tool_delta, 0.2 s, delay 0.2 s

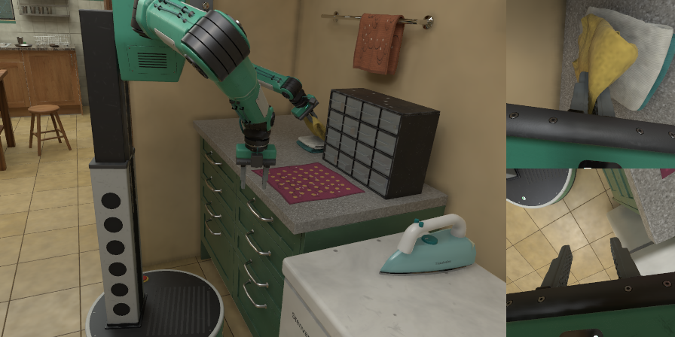R 24 474 1042, -1 100 8, 100 1 8, 51. L 302 451 1688, 61 75 26, -69 67 -29, 7. Base. Camera 1485, 2 38 93, 100 -5 0

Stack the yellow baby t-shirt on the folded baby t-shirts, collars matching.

R500500500 L500522503517500500498 B500500500
